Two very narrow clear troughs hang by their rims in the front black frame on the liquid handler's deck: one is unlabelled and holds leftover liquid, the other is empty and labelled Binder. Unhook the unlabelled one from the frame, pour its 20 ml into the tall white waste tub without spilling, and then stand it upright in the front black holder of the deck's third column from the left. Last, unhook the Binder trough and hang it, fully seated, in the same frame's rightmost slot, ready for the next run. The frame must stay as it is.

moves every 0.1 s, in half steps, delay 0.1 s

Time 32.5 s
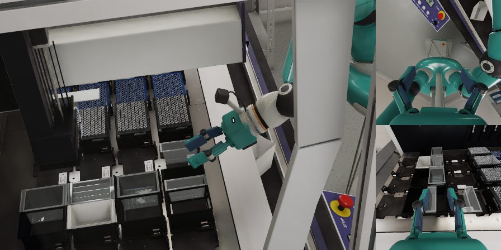C540 R487724490410542488487501599042e564693564 L599675538499600500421500562096e664643550

R506504478
R503502489
R501500497501500502500
hold
R501496502
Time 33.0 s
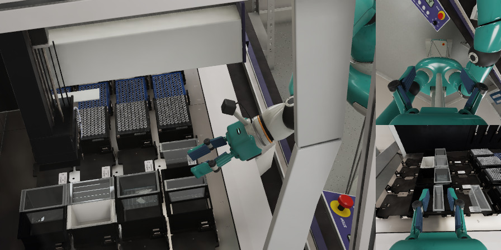C540 R488725487409540488487500599042e566700561 L599675538500600500421500562096e664643550

hold
hold
hold
hold
hold
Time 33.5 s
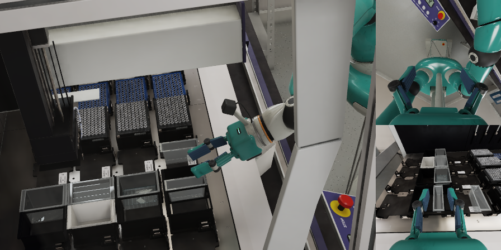C540 R488725487409540488487500599042e566700561 L599675538500600500421500562096e664643550

R497516499
R496536498499500498500
R496542498
R497534499
R500522500
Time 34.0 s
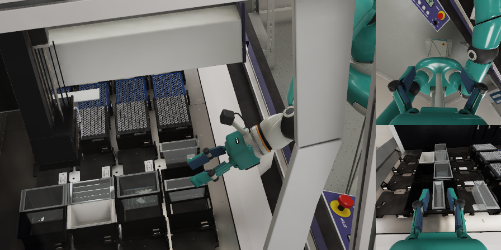C540 R487733486410541488487500599042e566704560 L599675538500600500421500562096e664643550

R501510502
hold
hold
hold
R500498500500500500487
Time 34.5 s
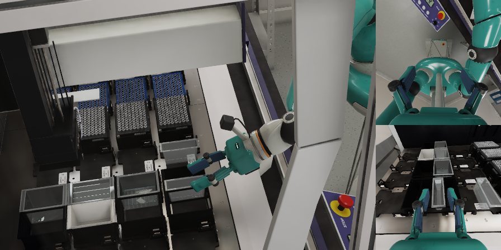C540 R487735486410541488487500599042e565704560 L599675538500600500421500562096e664643550

hold
R501498502
hold
hold
hold
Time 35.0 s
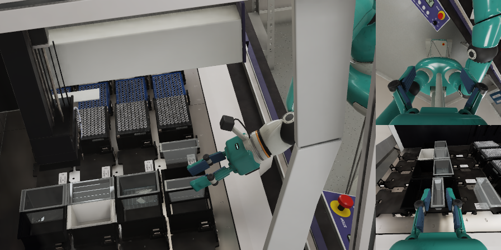C540 R487735486410541488487500599035e565704560 L599675538500600500421500562096e664643550

R501496502500500500492
hold
hold
hold
hold
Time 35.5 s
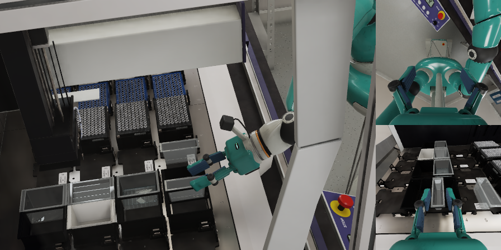C540 R487735486410541488487500599035e565704560 L599675538500600500421500562096e664643550

hold
R503496501500500500510
R503496501500500500507
hold
hold
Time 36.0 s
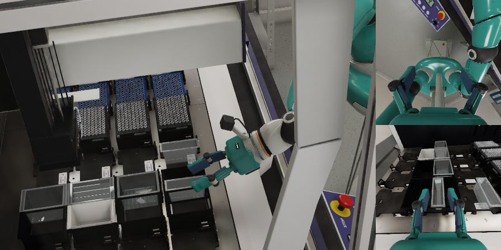C540 R487735486410541488487500599042e565704560 L599675538500600500421500562096e664643550

R500496500
R500494500
hold
hold
hold
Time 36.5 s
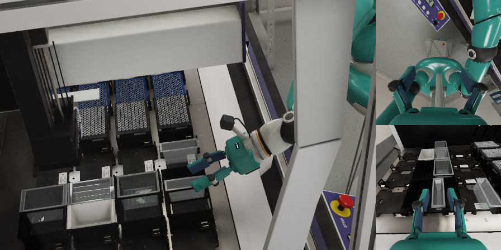C540 R487734486410541488487500599042e565704560 L599675538500600500421500562096e664643550

hold
R501498502
hold
hold
hold
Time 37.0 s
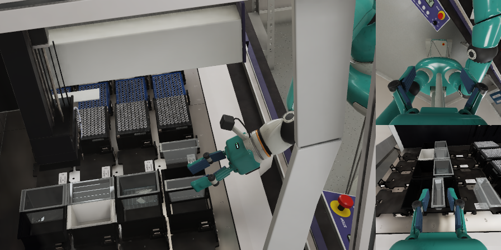C540 R487734486410541488487500599042e565704560 L599675538500600500421500562096e664643550

R501498502500500500486
hold
hold
hold
hold
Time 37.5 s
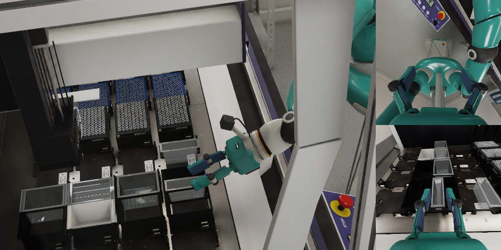C540 R487735486410541488487500599035e565704560 L599675538500600500421500562096e664643550

R500496500498500501493
hold
hold
hold
hold
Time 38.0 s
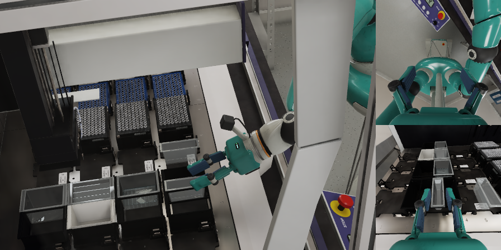C540 R487734486409541488487500599035e565704560 L599675538500600500421500562096e664643550

R501496502500500500510
R501496502500500500508
hold
hold
hold
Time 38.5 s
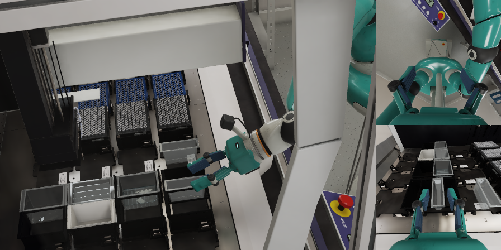C540 R487734486409541488487500599042e565704560 L599675538500600500421500562096e664643550

R500496500
R500494500
hold
hold
hold
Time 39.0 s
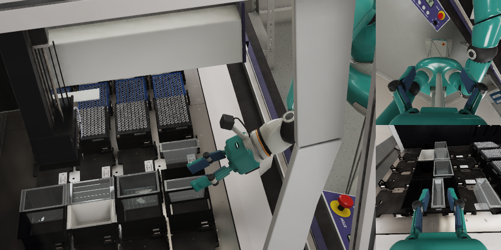C540 R487734486410541488487500599042e565704560 L599675538500600500421500562096e664643550

R501498502
hold
R501498502
hold
hold
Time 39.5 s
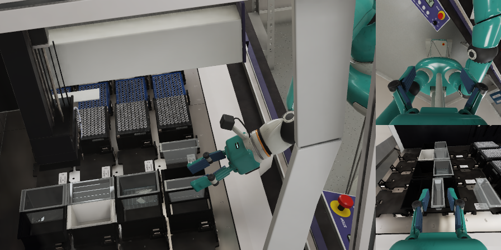C540 R487734486410541488487500599042e565704560 L599675538500600500421500562096e664643550

R501498502500500500486
hold
hold
R500496500
hold
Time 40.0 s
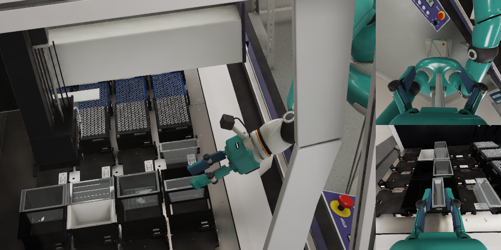C540 R487734486410541488487500599031e565704560 L599675538500600500421500562096e664643550

hold
hold
hold
hold
hold
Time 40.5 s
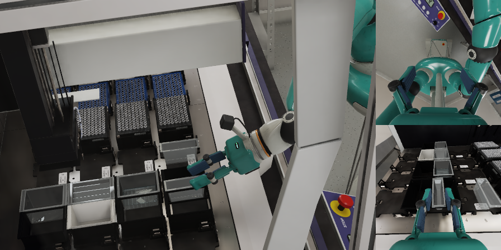C540 R487734486409541488487500599031e565704560 L599675538500600500421500562096e664643550

hold
hold
R501486502
R501474502
R503456501
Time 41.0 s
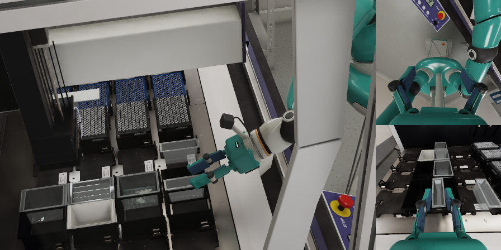C540 R486732486409541488487500599031e566703560 L599675538500600500421500562096e664643550

R503446501
R501442502
R500446504
R499458510
R498470515
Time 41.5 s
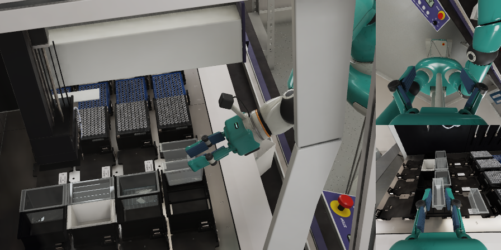C540 R487719487410541488487500599031e567700560 L599675538500600500421500562096e664643550

R496484528
R495496538
R497506534
R499514522
R499528510
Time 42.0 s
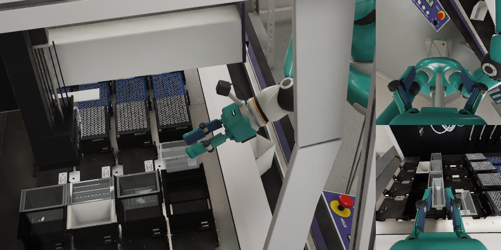C540 R486719494409541488487500599031e563687568 L599675538500600500421500562096e664643550

R499540503
R501546502
R501546502
R501538502
R500528500
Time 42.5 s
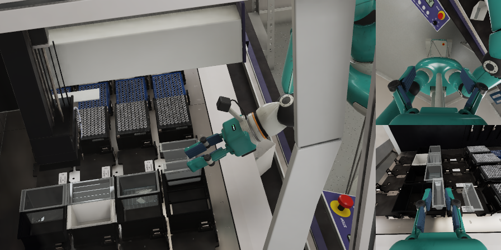C540 R485731495409541488487500599031e561690568 L599675538500600500421500562096e664643550

R502518499
R503508501
R501500502
hold
hold
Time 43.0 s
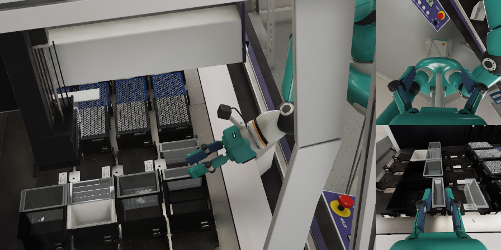C540 R485734495410541488487500599031e561691567 L599675538500600500421500562096e664643550

hold
R501498502500500500515
hold
hold
hold
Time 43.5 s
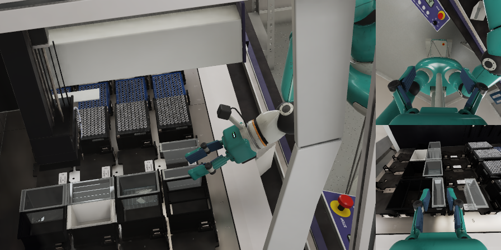C540 R485734495410541488487500599046e561691567 L599675538500600500421500562096e664643550

hold
hold
hold
hold
R503484501
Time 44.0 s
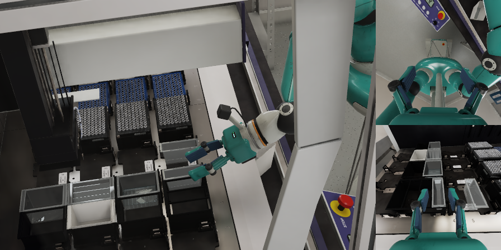C540 R485734495410541488487500599046e561691567 L599675538500600500421500562096e664643550

R504472502500500500540
R509454511499500498540
R518442522501500495540
R530438535501500490540
R540444548502500487540
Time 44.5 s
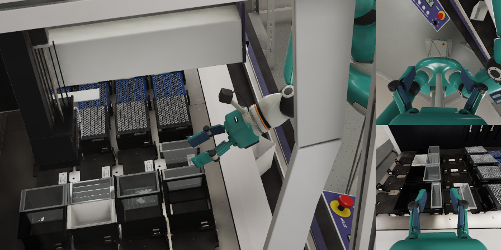C540 R489723499411544488487500599066e563680573 L599675538500600500421500562096e664643550

R546446559502500485530
R547452560502500485500
R542460552502500487500
R532470539502500487500
R518484522502502492500
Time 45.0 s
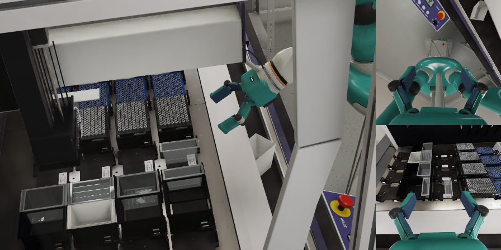C540 R501712513417555488486501599096e566663587 L599675538500600500421500562096e664643550

R507494508
hold
hold
hold
hold
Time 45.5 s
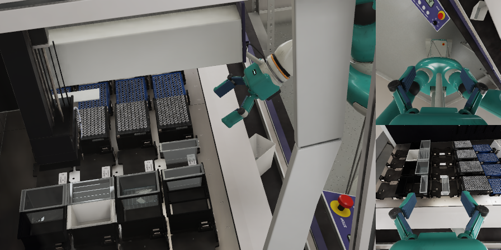C540 R501711513418556489487500599096e566662588 L599675538500600500421500562096e664643550

hold
hold
hold
hold
hold
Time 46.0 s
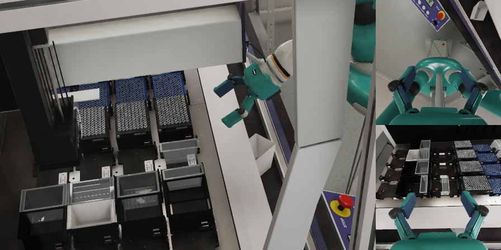C540 R501711513418556489487500599096e566662588 L599675538500600500421500562096e664643550

hold
hold
hold
hold
hold
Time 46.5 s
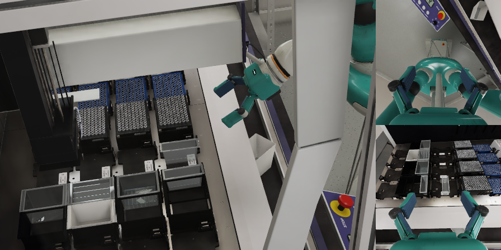C540 R501711513418556489487500599096e566662588 L599675538500600500421500562096e664643550

done
